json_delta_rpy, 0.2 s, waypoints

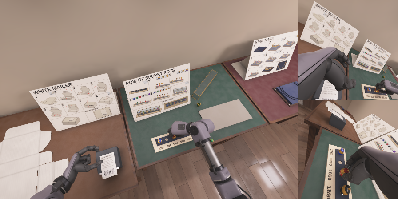R 389 -232 52, 2 3 -100, 49 87 4, 12, tips 15 33 125, 22 61 126, 5 58 125, -12 43 56, -28 40 51. L 369 172 236, 9 -90 -43, -95 -20 22, 48, tips 15 -16 124, 23 -78 125, 5 -79 125, -11 -40 66, -27 -37 59. Base. Head -17 60. Camera 223 -20 877, 47 -15 -87, -30 -96 0

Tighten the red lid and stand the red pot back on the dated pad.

{"right": {"position": {"x": 0.3, "y": 0.9, "z": -4.0}, "rotation": {"roll": 0.3, "pitch": -0.7, "yaw": 0.0}, "grip": 0.00, "thumb": {"thumb_x": 1.0, "thumb_y": 8.0, "thumb_z": -2.0}, "index": {"index_x": -1.0, "index_y": -7.0, "index_z": -2.0}, "middle": {"middle_x": 0.0, "middle_y": -1.0, "middle_z": 0.0}, "ring": {"ring_x": 0.0, "ring_y": -0.2, "ring_z": 0.8}, "little": {"little_x": 0.0, "little_y": 0.0, "little_z": -0.1}}, "left": {"position": {"x": 0.6, "y": 0.3, "z": 0.1}, "thumb": {"thumb_x": 0.1, "thumb_y": 0.2, "thumb_z": 0.0}, "index": {"index_x": 0.2, "index_y": -0.1, "index_z": 0.0}, "middle": {"middle_x": 0.0, "middle_y": -0.1, "middle_z": 0.0}, "ring": {"ring_x": -0.2, "ring_y": -0.2, "ring_z": -0.9}, "little": {"little_x": 0.4, "little_y": -0.2, "little_z": -0.8}}, "base": {"forward": 0.2, "left": -0.5, "turn_left": 0.0}}
